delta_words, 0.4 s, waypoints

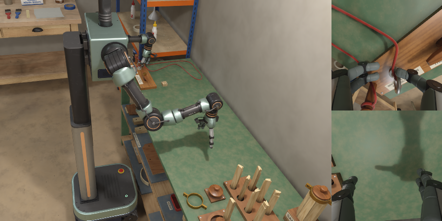R 319 1104 1185, 0 100 0, -28 0 96, 126, tips 0 -75 146, 12 74 147, -12 74 147. L -58 1196 2037, -13 99 5, -40 0 -92, 30, tips 0 26 130, 12 -22 131, -12 -22 131. Base. Camera 1246, 6 62 78, 100 -9 0

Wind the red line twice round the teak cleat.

R right 0t500500500i500500500m500500500 L right 1 up 6 near 1 open 8t500503500i500494500m500495500 B500500500
